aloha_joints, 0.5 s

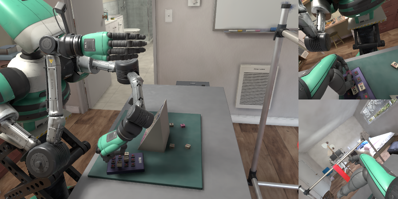R joints 64 2 -25 133 5 -91 99, 498 8 440, 55 83 -13, 84 -53 15, 96, tips 15 -12 123, 21 106 124, 4 106 125, -13 107 122, -28 104 102. L joints 100 1 -96 61 128 -97 -86, 432 -64 52, -12 22 -97, 87 48 0, 5, tips 18 -32 107, 18 -60 108, 6 -44 65, -10 -42 57, -22 -41 52. Torso joints 175. Camera 837 -592 575, -39 81 -43, 91 42 -4
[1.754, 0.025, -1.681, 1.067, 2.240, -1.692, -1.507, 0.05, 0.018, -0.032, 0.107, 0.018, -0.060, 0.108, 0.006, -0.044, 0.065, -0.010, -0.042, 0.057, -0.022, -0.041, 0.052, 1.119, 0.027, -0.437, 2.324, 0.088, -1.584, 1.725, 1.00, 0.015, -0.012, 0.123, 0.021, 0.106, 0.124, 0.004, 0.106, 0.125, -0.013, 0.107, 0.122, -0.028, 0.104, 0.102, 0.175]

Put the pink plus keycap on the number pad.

[1.745, 0.021, -1.682, 1.060, 2.233, -1.684, -1.506, 0.00, 0.018, -0.036, 0.105, 0.019, -0.055, 0.106, 0.006, -0.044, 0.065, -0.010, -0.042, 0.057, -0.021, -0.040, 0.053, 1.118, 0.027, -0.437, 2.325, 0.088, -1.583, 1.725, 1.00, 0.015, -0.012, 0.123, 0.021, 0.106, 0.124, 0.004, 0.106, 0.125, -0.013, 0.107, 0.122, -0.028, 0.104, 0.102, 0.175]
